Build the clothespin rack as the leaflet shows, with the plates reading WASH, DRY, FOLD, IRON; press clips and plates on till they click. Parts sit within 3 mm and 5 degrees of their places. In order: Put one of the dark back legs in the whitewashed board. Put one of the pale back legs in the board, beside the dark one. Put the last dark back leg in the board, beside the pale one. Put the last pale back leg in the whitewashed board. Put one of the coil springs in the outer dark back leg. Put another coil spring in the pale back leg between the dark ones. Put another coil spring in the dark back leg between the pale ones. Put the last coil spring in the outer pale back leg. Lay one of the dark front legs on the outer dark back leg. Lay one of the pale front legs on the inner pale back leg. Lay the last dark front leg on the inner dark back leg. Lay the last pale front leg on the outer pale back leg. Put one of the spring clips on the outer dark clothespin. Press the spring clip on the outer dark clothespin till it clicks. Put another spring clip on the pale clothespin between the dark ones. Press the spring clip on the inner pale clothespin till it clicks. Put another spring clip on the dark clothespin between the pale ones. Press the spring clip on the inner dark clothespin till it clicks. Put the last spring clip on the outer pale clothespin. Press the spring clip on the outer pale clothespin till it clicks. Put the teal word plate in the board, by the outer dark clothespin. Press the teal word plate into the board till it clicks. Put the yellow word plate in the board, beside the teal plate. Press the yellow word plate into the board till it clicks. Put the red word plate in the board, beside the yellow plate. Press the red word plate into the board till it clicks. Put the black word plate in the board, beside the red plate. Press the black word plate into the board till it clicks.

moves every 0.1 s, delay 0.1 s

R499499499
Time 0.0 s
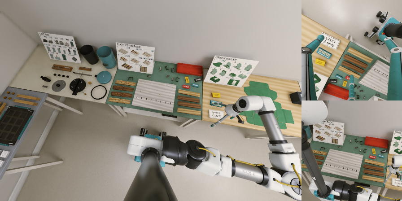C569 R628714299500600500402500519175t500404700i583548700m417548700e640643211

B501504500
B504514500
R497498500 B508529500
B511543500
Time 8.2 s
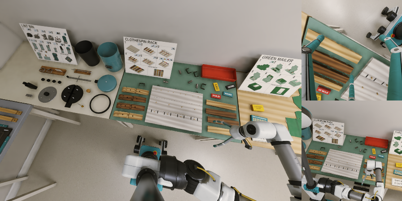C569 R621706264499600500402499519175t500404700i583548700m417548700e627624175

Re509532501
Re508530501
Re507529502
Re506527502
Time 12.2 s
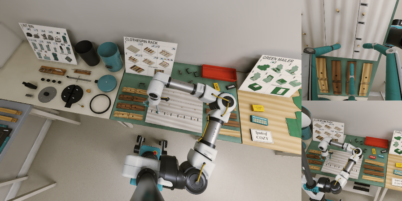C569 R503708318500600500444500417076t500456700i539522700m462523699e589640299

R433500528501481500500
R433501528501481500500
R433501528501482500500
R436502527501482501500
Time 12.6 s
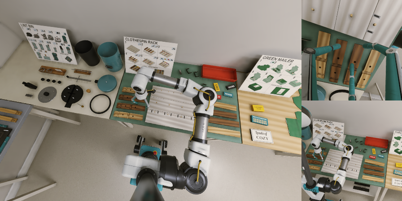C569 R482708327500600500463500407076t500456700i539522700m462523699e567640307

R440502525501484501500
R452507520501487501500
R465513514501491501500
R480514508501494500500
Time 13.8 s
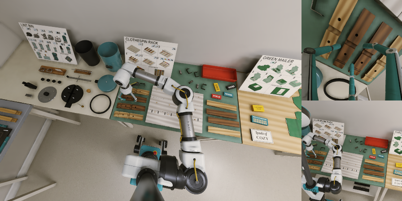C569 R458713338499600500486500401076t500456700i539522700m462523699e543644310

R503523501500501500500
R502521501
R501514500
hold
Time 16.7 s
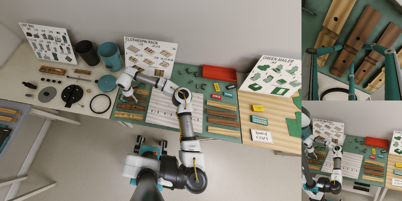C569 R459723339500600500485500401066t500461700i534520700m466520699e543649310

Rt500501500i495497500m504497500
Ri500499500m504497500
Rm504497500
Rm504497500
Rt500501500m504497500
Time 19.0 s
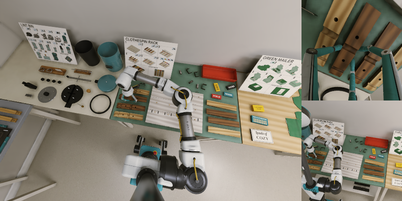C569 R459721339500600500485500401048t500462700i524515698m480514698e543648310

R536462484500470500500i494495499m507493498
R549474480500462500500
R556487477500457499500
R558494476500454499500
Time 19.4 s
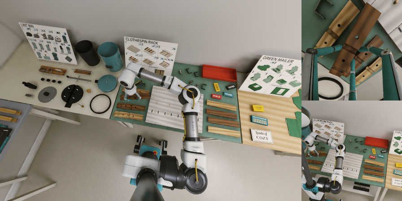C569 R468709335499600501511501401047t500462700i523515698m481515698e554642309

R558498475500453499500i496494498m505490498
R558499475499453499500
R558500475499453499500
R557499475499453499500
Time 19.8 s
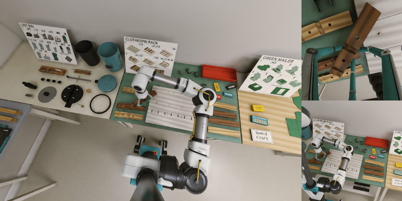C569 R487708327499600502559502419046t500462700i522515698m482515698e573642305

R555500476499455499500
R552503477499457499500
R543509481500465499500i497493499m504490498
R529516487500475499500
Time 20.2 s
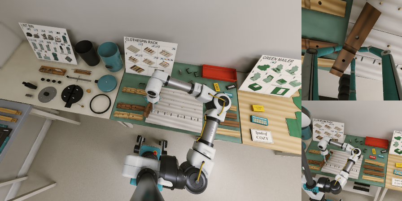C569 R505708320499600501591501459046t500462700i522515698m482515698e591645298

R516517492500486500500
R506513496
hold
hold
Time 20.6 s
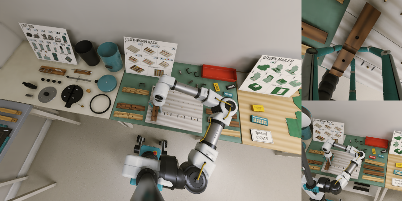C569 R512713316499600501598501480046t500462700i522515698m481515698e598649294

hold
hold
R498499500
R498500501i498493499m503489498
R497501501499501499500
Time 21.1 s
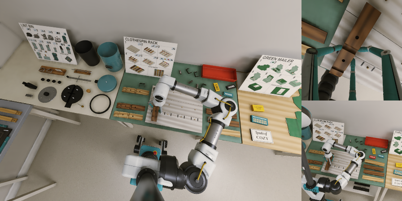C569 R512714317499600501598501480046t500462700i522515698m481515698e598649294

R497502501
R497503500
R497503500
R498504499
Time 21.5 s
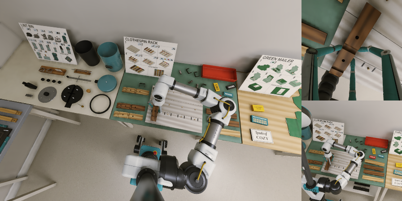C569 R512715317500600500598500479046t500462700i522515698m481515698e597649295

R498504499
R499505499
R499505499
R499505500
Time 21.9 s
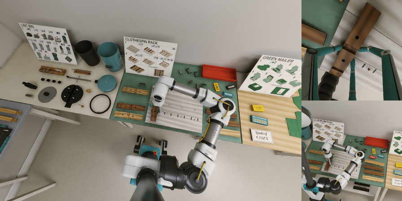C569 R512717317500600500598500479046t500462700i522515698m481515698e597650295

R499505500i499493499
R499504500
R499504499
R499503499
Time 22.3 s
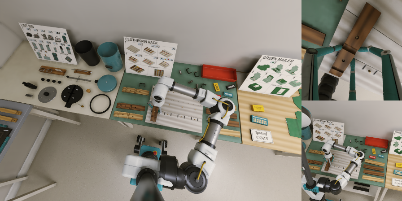C569 R512719317500600500598500479046t500462700i522515698m481515698e597652295

R499503499
hold
R499499499
hold
hold
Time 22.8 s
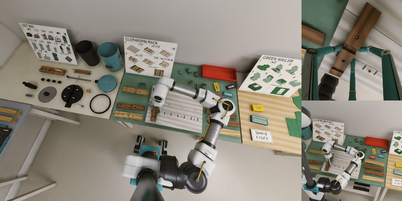C569 R512719317499600500598501479046t500462700i522515698m481515698e598652295

Ri500493499m502489498
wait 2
Rt500508499i500495500m502493499
Rt500502500i500499500m500498500
Rt500499500i501500500m499500500
Rt500499500i501501500m498501500
Rt500498500i502501500m498501500
Rt500498500i503501500m497501500
Rt500493499i509504500m490504500
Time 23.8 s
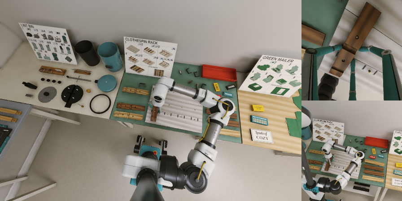C569 R512719317500600500598500479051t500459700i524516698m480517698e597652295

Rt500487500i514507501m482507501
Rt500490500i512506501
Rt500498501i508503501m490503501
Rt500504500
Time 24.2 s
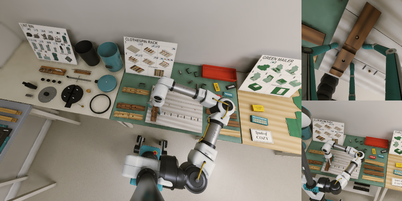C569 R512719317500600500598500479082t500448700i539523699m462523700e597652295

Rt500505500
Rt500502500
Rt500502500
hold
Rm498500500
Rt500501500i500499500m500499500
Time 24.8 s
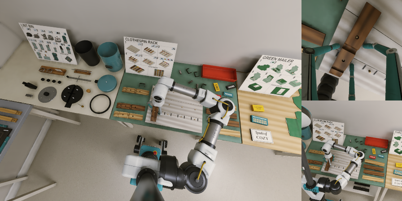C569 R512719317500600500598500479079t500453700i539523700m461523700e597652295

R498489500500501500500t500504499i496497499m504497499
R497476501500502500500t500511498i486492498m514491498
R487468509500511500500t500501500i500501500m499500500
R473469519500522500500i505503501m495503501
R461479528500533500500i508504501
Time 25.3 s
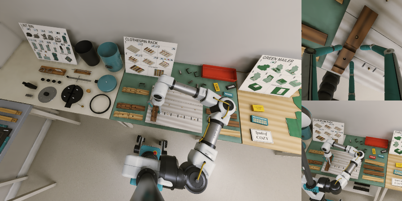C569 R511713318499600500597501476061t500461698i531518698m469517698e596649295

R452488534500540500500
R450495536501543500500
R449498537501544500500
R449499537501544500500
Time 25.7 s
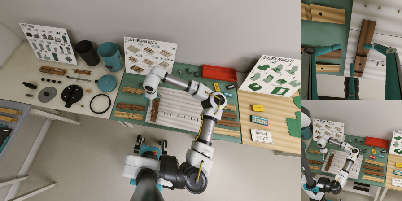C569 R498708328499600499580500440076t500456699i538522699m461522700e582645303

R449499537501543500500
R449499537501543500500
R449499537501543500500
R451500536501543500500
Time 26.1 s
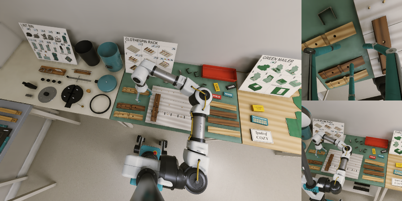C569 R480708342500600499537499407076t500456699i538522699m461522700e559643309

R453501534501541500500
R461506528502534500500
R470512521502525500500
R482513512502516500500
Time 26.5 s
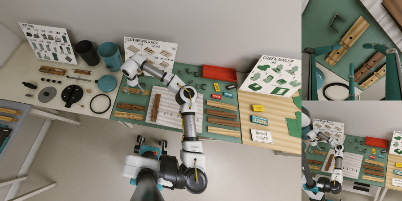C569 R467709352500600499498499400076t500456699i538522699m461522700e545643310

hold
hold
R499500499
hold
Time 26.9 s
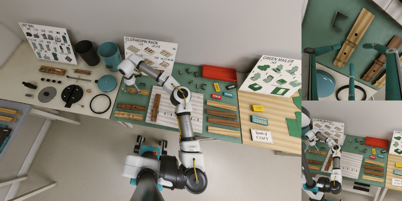C569 R463712355500600501484501401076t500456699i538522699m461522700e540645309

hold
R502512501
R504525502499500500500
R505533503
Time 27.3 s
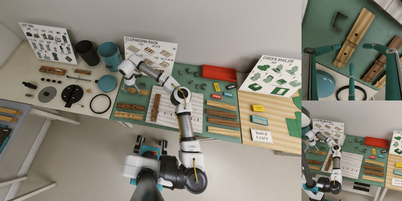C569 R463714356500600501484501401076t500456699i538522699m461522700e540645310

R503530502
R501519500
hold
R499503499
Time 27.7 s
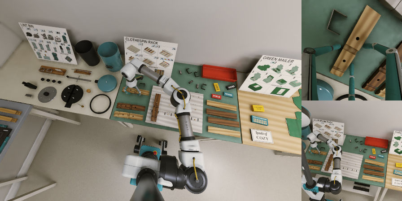C569 R465723356500600500484500401076t500456699i538522699m461522700e541650310

hold
hold
hold
Rt500505500i496498500m504498500
hold
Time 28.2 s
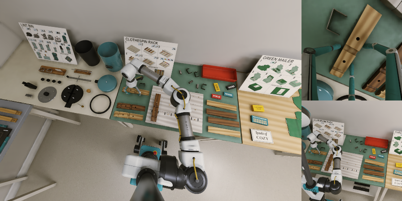C569 R465723356500600500484500401076t500456699i538522699m462522700e541651310

Rt500505500i496498500m504498500
Rt500505500i496498500m504497500
Rt500505500i496497500m504497500
Rt500505500i496497500m505497500
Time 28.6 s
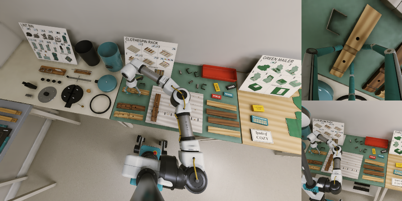C569 R465723356500600500484500401063t500463700i533519699m467519700e541651310

Rt500499500i500499500m505497500
Ri501500500
Rm505496500
Rt500506499i495497499m503497499
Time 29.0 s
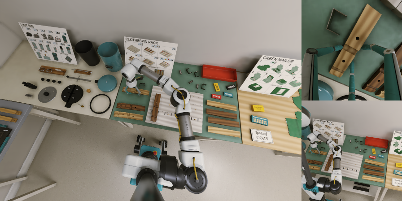C569 R464723356500600500484500401061t500462700i533519700m471518700e541651310

Rt500512498i489494498m507495498
Rt500514497i487492497m509493497
Rt500512498i492493498
Ri496492499m508490497
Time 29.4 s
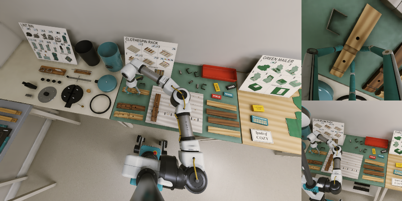C569 R465723356500600500484500401051t500465699i524518698m476518699e541651310

Ri499491499m504489498
hold
hold
R499484499i499491499m502490499
R502470498500498500500
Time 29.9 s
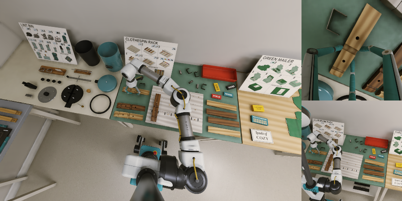C569 R465723356500600500484500401051t500464699i525517698m477517698e541651310

R513456491500492500500
R527455482500483500500i500491500m501489499
R545465472500473500500
R559479465500466500500
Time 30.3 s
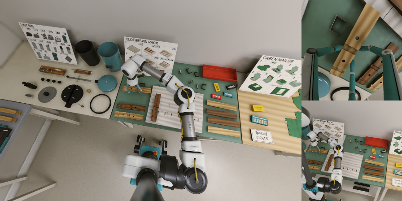C569 R470711353500600500494500400051t500463699i525516699m476516699e546645310

R567491460500461500500
R570496458500459500500
R571499457499458500500
R570499457499458500500
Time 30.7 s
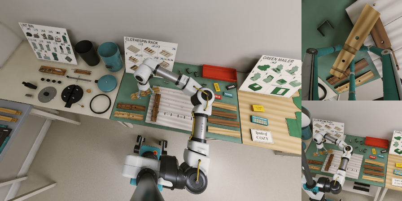C569 R490708341499600501536502407051t500463700i525515699m476516699e569643306

R570500457499458499500
R570500457499458499500
R569499457499458499500
R568499458499459499500e567505453
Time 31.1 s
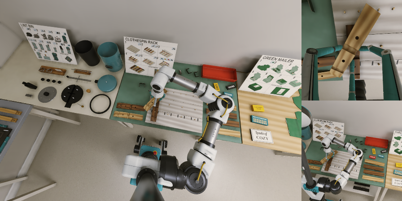C569 R513708327499600501575502434051t500463700i525515699m476516699e593646297

R564501460499461499500
R557505464499465499500
R540513474499475499500
R524519484499485500500
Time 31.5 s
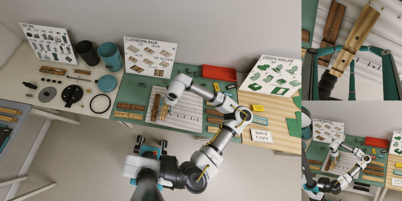C569 R533709315499600501596501471051t500463700i525515699m476516699e613647282

R510516493500493500500
hold
R499502499500499499500
hold
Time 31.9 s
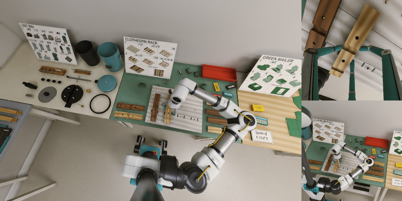C569 R537714313498600500598502480051t500463700i525515699m476516699e618651276

hold
hold
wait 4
R499499499501500500500
R499501498
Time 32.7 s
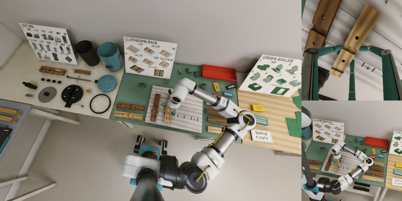C569 R537714312499600500598501480051t500463700i525515699m476516699e618651277

R499503498502501499500
R499504498
R498505499
R498505499
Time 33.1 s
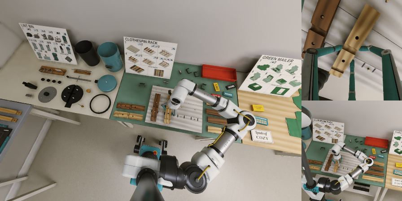C569 R537715312500600502598500479051t500463700i525515699m476516699e618651277

R499505499
R499504499
R499504499
R499505499
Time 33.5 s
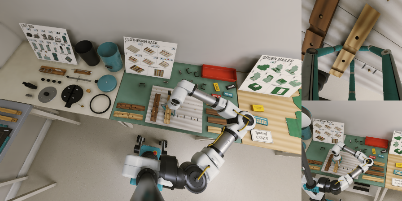C569 R537717312500600502598500479051t500463700i525515699m476516699e618652277

R499505499
R499505499
R499504499
hold
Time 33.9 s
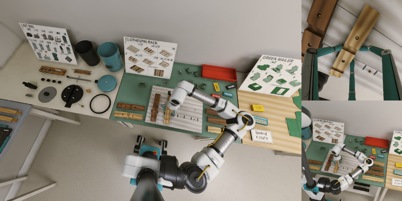C569 R537719312500600502598500479051t500463700i525515699m476516699e618653277

hold
R499499500
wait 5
Rt500508498i500496499m501495499
Rt500501500i500499500m500499500
Rt500499500i501500500m499500500
Rt500499500i502501500m498501500
Rt500498500i503501500m497501500
Rt500498500i503501500m497501500
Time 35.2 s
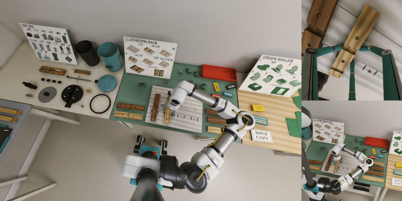C569 R537719312500600502598500479054t500460699i526517699m475517699e618653277

Rt500493500i510505500m488505500
Rt500491500i512506500m482508500
Rt500495500m482508500
Rt500499500m487506500
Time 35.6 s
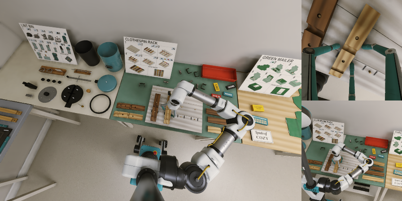C569 R537719312500600502598500479078t500452700i537522699m462523699e618653277

Rt500502500m492503501
Rm496501501
Rm499500501
Rm500500501
Rm501499501
Rm502499501
R499498499t500502500i499499500m501500500
R497487499m504498500
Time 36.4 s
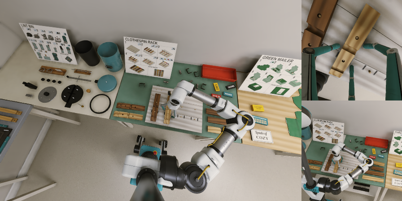C569 R537718312500600501598500479083t500454700i539523699m455526700e618653277

R493473500501503500500
R474467501501512501500m504498500
R452471503500524501500t500502500i498498501
R432482505500534501500t500508499i490494499m509495499
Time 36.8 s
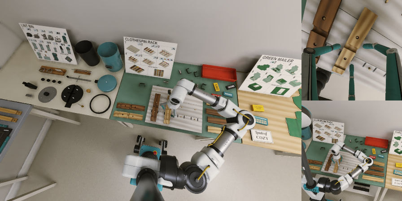C569 R535712313500600502597501476079t500455700i538523699m459524700e616650278

R421491505499540500500t500501500i499500500m501499500e438487550
R417496505500542500500t500497500i503502500m500499500
R415498505500543500500m497501501
R415499505500543501500m499501500
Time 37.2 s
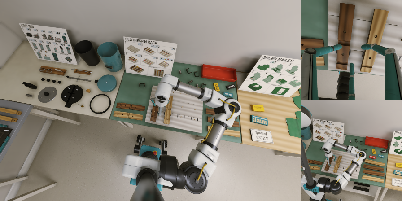C569 R509708315500600501576501435074t500456699i537522699m462521700e591645298

R415499505500543501500m500501500
R415499505500544501500
R416499505501543501500
R418500505501542501500
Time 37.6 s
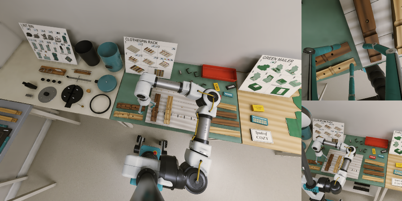C569 R482708317501600500537500407076t500456699i538522699m461522700e566642307

R423502504501539501500
R438507503501532501500
R455513502501524501500
R474513501501514501500
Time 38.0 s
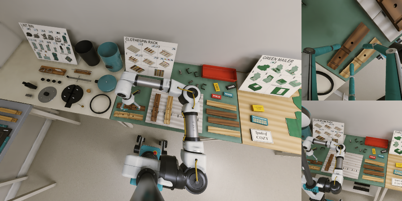C569 R461709318501600500499500400076t500456699i538522699m461522700e549642310

hold
hold
hold
R499499499500500500500
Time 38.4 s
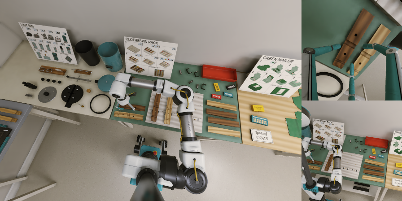C569 R455712319501600501487501401076t500456699i538522699m461522700e543643310

hold
hold
hold
R502512501
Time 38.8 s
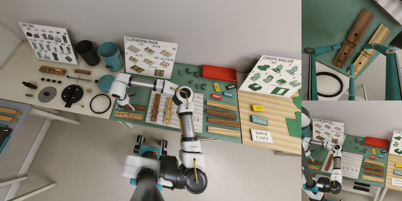C569 R455712319500600501487501401076t500456699i538522699m461522700e543643310

R504524503
R504532503499501501500
R503530502
R500520500
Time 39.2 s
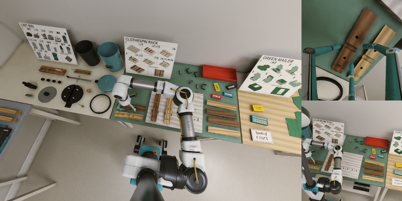C569 R456721320500600500486500401076t500456699i538522699m461522700e545648310

hold
hold
hold
hold
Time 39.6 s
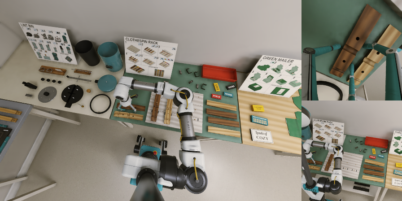C569 R456723320499600500486500401076t500456699i538522699m461522700e545650310

Rt500503500i498499500m502498500
Rt500505500i496497500m504497500
Rt500505500m504497500
Rt500505500i496497500m505498500
Rt500505500i496498500m505498500
Rt500505500i496498500m505497500
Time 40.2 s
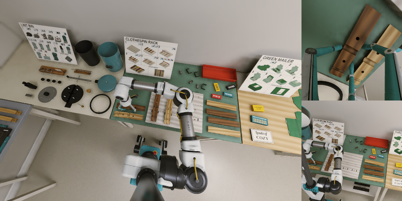C569 R456723320499600500486500401064t500462699i533519699m467519700e545650310

Rt500499500i496498500m505497500
Rt500499500i501500500m505497500
Rm505496500
Rt500502500i498499500m501498499
